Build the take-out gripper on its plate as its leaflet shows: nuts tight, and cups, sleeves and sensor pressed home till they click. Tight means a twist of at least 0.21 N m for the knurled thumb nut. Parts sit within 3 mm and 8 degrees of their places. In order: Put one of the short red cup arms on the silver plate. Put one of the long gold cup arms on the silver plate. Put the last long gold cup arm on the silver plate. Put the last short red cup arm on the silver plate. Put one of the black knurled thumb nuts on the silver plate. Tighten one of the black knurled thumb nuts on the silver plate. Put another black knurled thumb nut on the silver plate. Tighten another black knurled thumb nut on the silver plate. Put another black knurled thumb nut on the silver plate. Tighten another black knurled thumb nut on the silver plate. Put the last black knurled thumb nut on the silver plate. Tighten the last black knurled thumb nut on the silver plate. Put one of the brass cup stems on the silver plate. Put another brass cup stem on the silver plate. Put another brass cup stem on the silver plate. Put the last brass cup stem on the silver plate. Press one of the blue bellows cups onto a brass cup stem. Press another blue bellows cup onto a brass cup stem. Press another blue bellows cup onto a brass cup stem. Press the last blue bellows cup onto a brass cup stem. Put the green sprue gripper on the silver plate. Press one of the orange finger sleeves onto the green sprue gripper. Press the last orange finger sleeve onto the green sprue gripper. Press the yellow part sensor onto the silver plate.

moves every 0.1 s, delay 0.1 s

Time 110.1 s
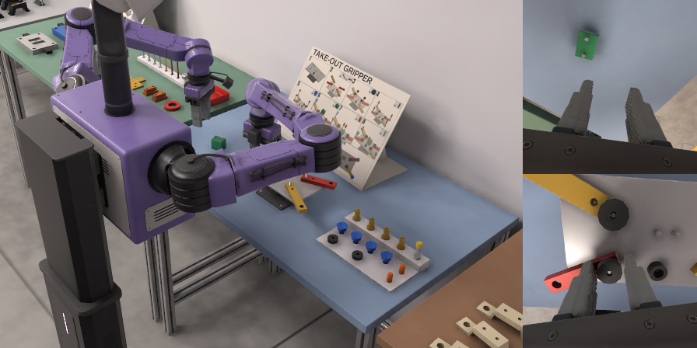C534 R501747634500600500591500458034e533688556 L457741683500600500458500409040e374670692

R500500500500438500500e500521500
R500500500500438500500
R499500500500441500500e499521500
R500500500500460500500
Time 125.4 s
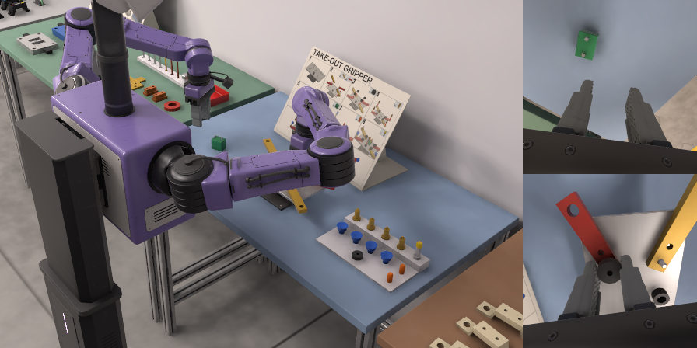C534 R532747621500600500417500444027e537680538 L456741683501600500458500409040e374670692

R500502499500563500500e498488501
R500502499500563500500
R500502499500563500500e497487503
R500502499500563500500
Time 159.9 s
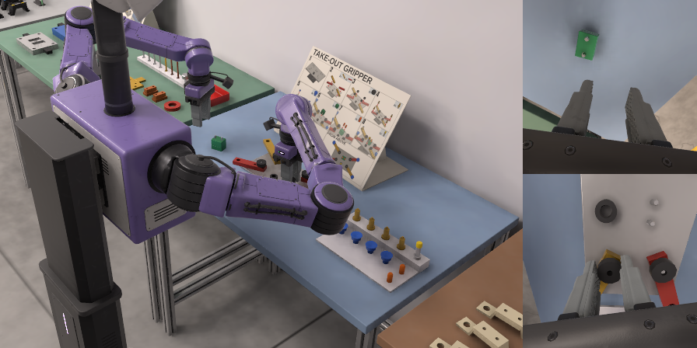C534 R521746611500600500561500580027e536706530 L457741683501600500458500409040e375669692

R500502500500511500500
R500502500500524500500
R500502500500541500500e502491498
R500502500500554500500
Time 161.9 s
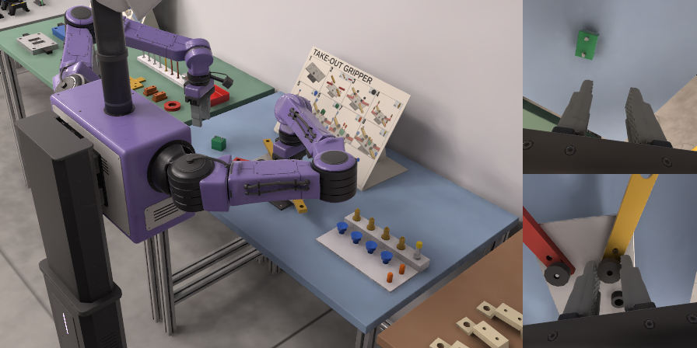C534 R521747611500600500416500446027e537684529 L456741683500600500458500409040e375669692

R501502499500563500500
R501502499500563500500e498488502
R501502499500564500500
R500502499500564500500e498487501
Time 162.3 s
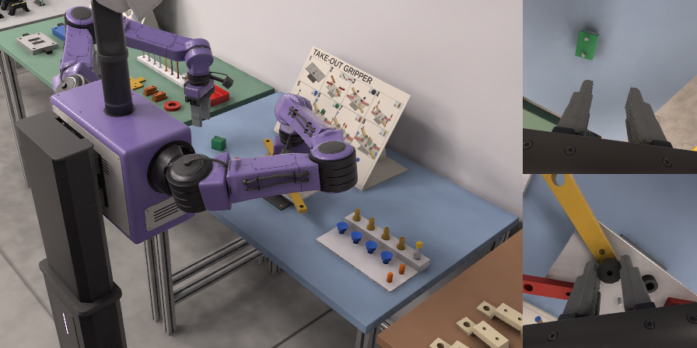C534 R521747611500600500403500525027e537678530 L457741683501600500458500409040e375669692

R500502499500563500500
R500502499500563500500e497487502
R500502499500563500500
R500502499500563500500e496485502
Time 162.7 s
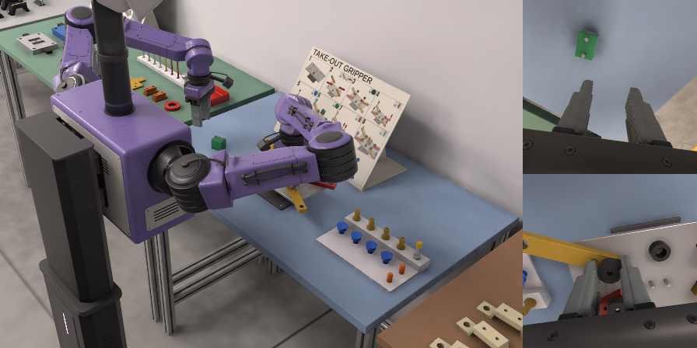C534 R521747611500600500451500587027e536673531 L457741683500600500458500409040e375669692

R500502499500563500500e496485503
R500502499500563500500
R500502500500563500500e495484504
R499502500500563500500e491477506
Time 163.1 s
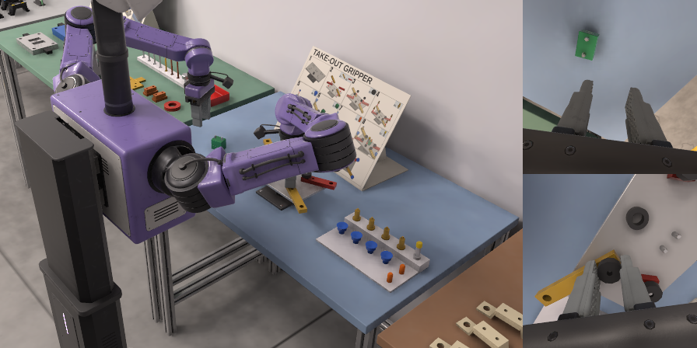C534 R521747611500600500530500595027e534667532 L457741683500600500458500409040e375669692

R499502500500560500500e483463512
R497503500499556501500e461434528
R499502500500542500500e457437529
R500501500
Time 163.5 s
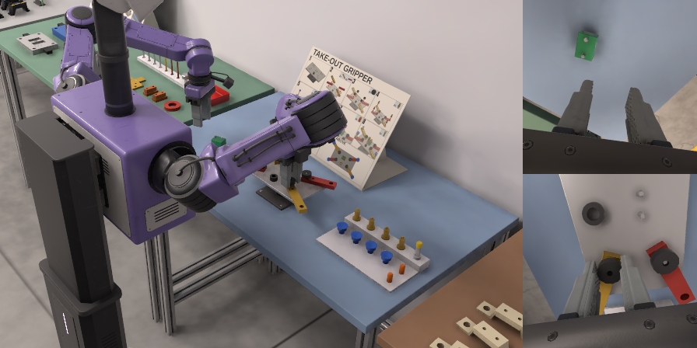C534 R521747611499600501584500554027e523648540 L457741683500600500458501409040e375669692

R500501500499508499500
hold
hold
R500501500500489500510e496496503
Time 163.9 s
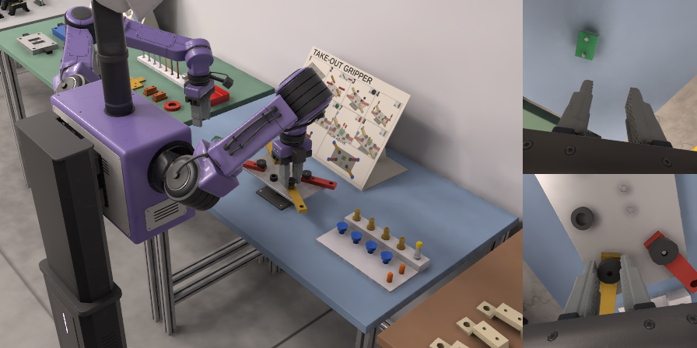C534 R521747611500600500588500548027e520645542 L457741683500600500458500409040e375669692

R500501500500475500507e494494504
R500500500500458500500
R500500500500447500500
R500500499500440500500
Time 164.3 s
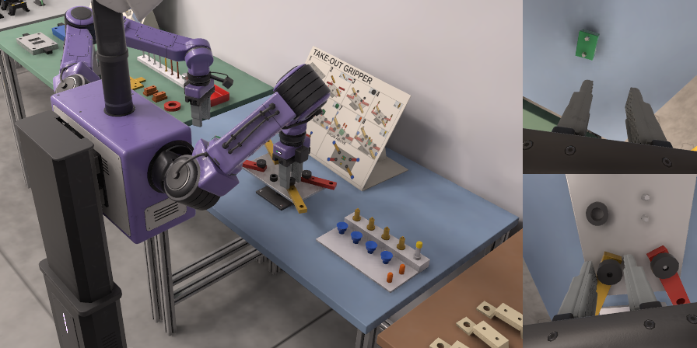C534 R521747611500600500557500582034e521645542 L456741683501600500458500409040e375669692

R501500499500438500500e518521487
R500500500500438500500
R500500500500438500500e517524489
R500500500500438500500
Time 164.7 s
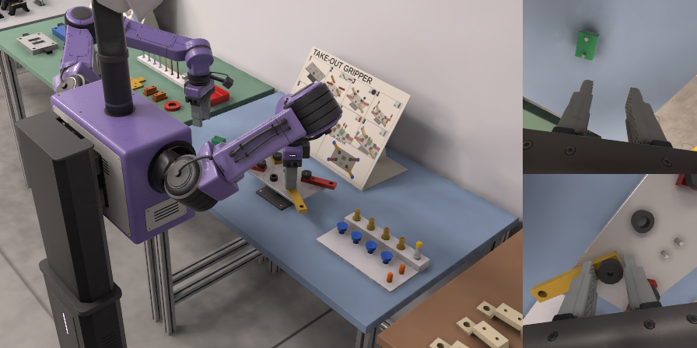C534 R521747611500600500481500598034e527653537 L457741683500600500458500409040e375669692

R500500500500438500500e514523491
R500500500500438500500
R500500500500438500500e510521493
R500500500500438500500
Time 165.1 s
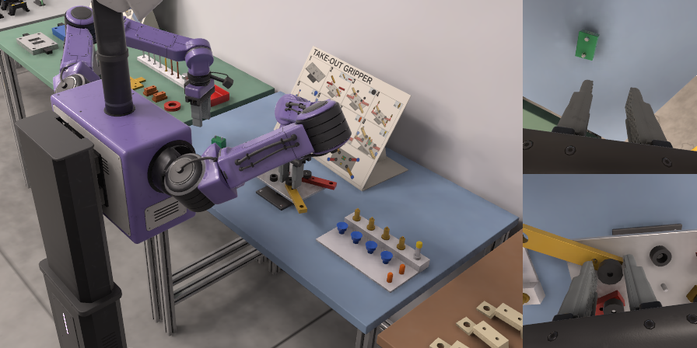C534 R521747611500600500416500554034e531661534 L457741683500600500458500409040e375669692

R500500500500438500500e508520495
R500500500500438500500
R500500500500438500500e507519496
R500500500500438500500
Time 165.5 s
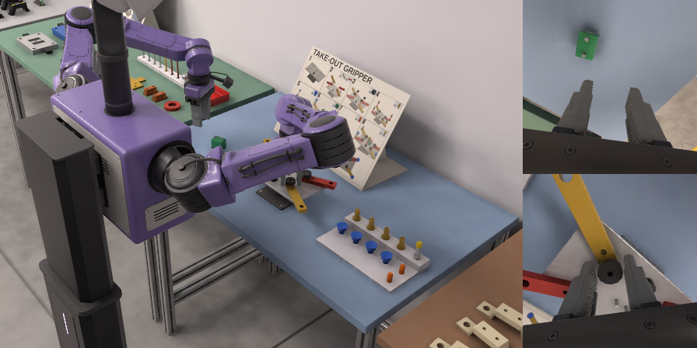C534 R521747611500600500403500476034e534668532 L457741683501600500458500409040e375669692

R500500500500438500500e505518497
R500500500500438500500
R500501500500438500500e504517498
R500500500500437499500
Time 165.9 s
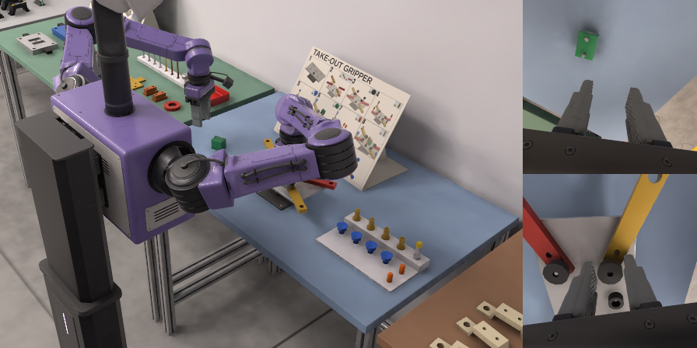C534 R521747611500600500450500413034e536674531 L457741683500600500458500409040e375669692

R500500499500437499500e504518496
R500500500500438500500
R500500500500438500500
R500500500500438500500
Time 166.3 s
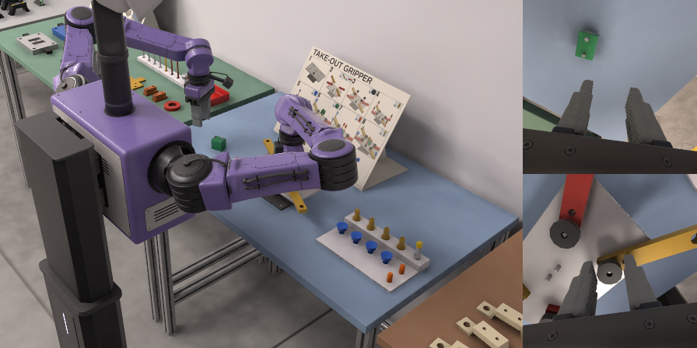C534 R521747611500600500528500404034e537680530 L457741683500600500458500409040e375669692

R500500500500438500500e502515498
R500500500500438500500
R500500500500438500500
R500500500500438500500e501514499
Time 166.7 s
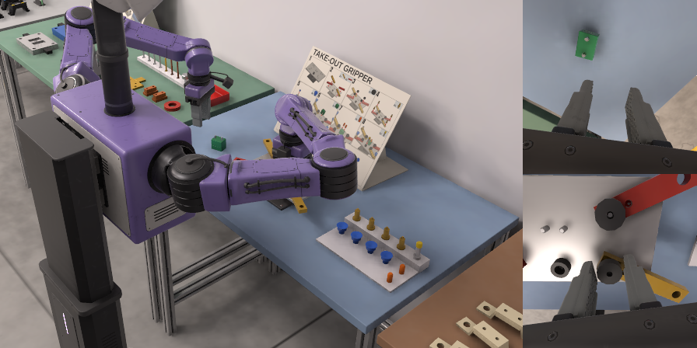C534 R521747611500600500589500454034e537684529 L457741683500600500458500409040e375669692

R500500499500437500500
R500500500500437501500e501519499
R500500500500440500500
R500501500500451500500e500516499
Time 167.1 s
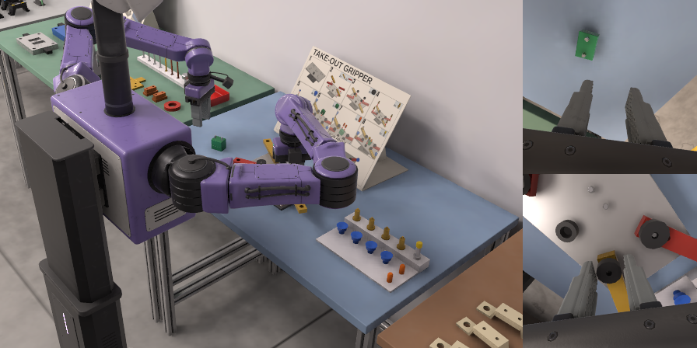C534 R521747611500600500595500532034e538690529 L457741683500600500458500409040e375669692

R500500500500464500500
R499500500500472500500
R499500500500475500500e499517500
R499500500500477500500e496539501
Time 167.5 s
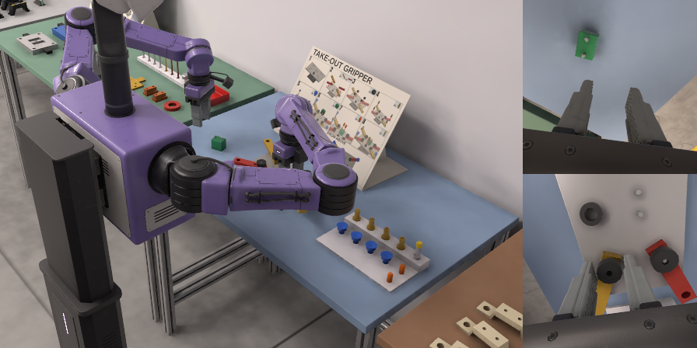C534 R521747611500600500573500569034e538695529 L457741683501600500458500409040e375669692

R500501499500485500500e495538502
hold
R501500500500499500500
hold
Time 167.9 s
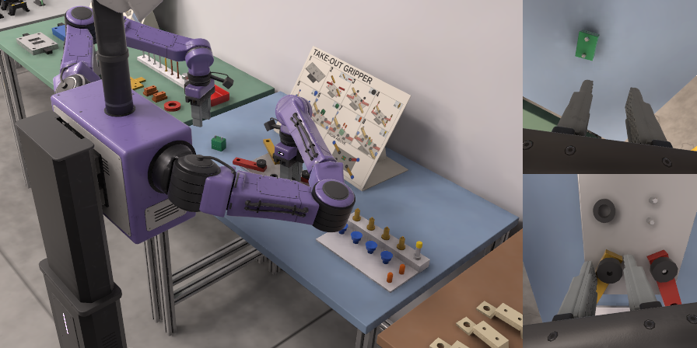C534 R521747611500600500563500578034e536704529 L457741683500600500458500409040e375669692

hold
R500500500500511500466
R500500500500524500500
R500500500500541500500e502490498
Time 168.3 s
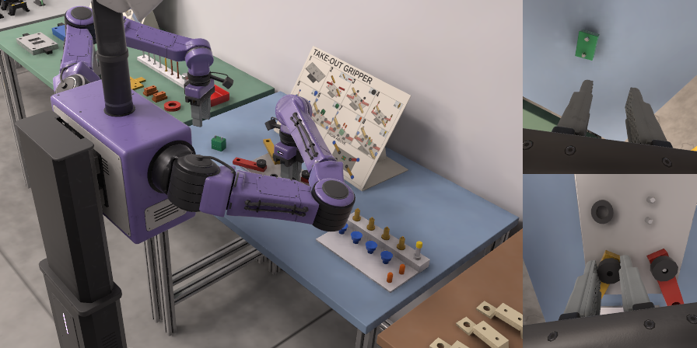C534 R521747611500600500572500569025e537703529 L457741683500600500458500409040e375669692

R500500500500553500500
R500500500500561500500e502487498
R500500500500562500500
R500500500500562500500e501489500
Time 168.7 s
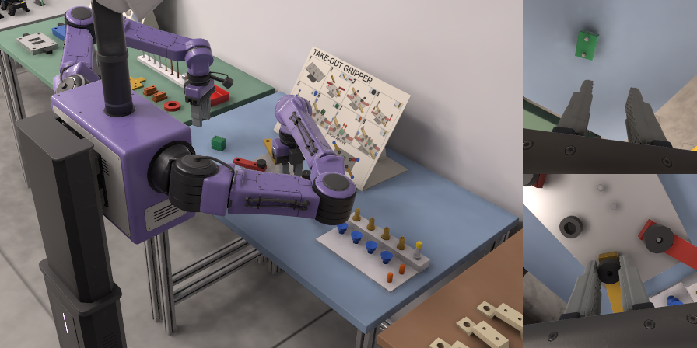C534 R521747611500600500600500503025e537698529 L457741683500600500458500409040e375669692

R500500500500562500500
R500500500500563500500e501488499
R501500500500563500500
R501500500500562500500e501487500
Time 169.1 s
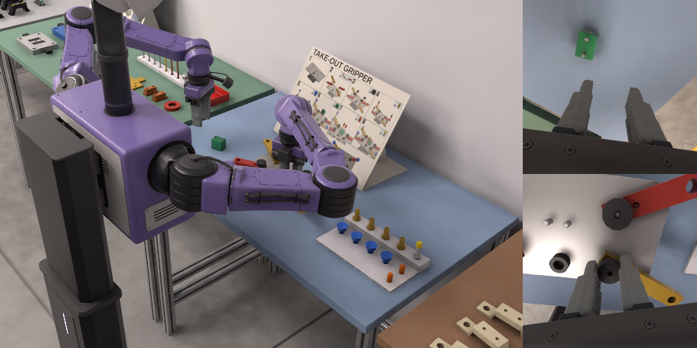C534 R521747611500600500571500430025e538693529 L457741683500600500458500409040e375669692

R501500500500562500500
R501500500500562500500e500487500
R501500500500563500500
R501500500500563500500e500490500
